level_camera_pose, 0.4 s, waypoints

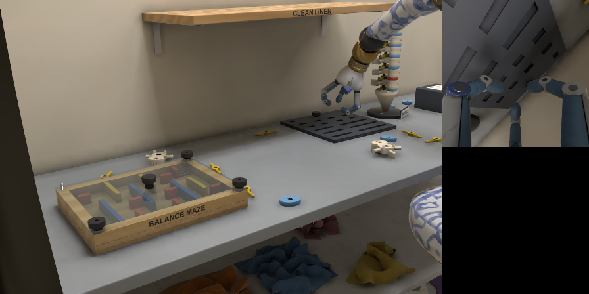R 360 370 1497, -29 88 37, -58 -47 66, 42, tips 0 -29 132, 25 15 133, -25 15 133. Base. Camera 433, -1 32 95, 100 3 0
R590592624471588537442453566042t500500500i500500500m500500500 B500500500

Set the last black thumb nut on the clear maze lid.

R585593634448585509458465584042t500500499i501500500
